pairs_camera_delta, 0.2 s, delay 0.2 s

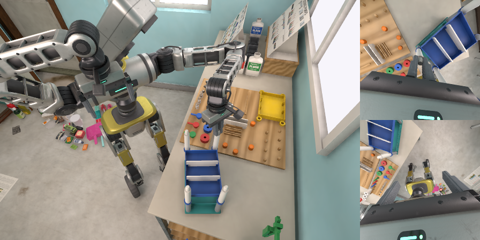R -199 -45 594, 4 62 78, -85 43 -30, 110. L 150 44 787, 14 72 68, -82 47 -33, 12. Base. Camera 929, -4 -62 -78

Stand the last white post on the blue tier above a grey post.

R: position x=+1 y=+0 z=+0 | L: position x=-1 y=-1 z=+1 rotation rx=+0.4 ry=-0.3 rz=+0.5 grip=+17 | base forward=+0 left=+0 turn_left=+0.0
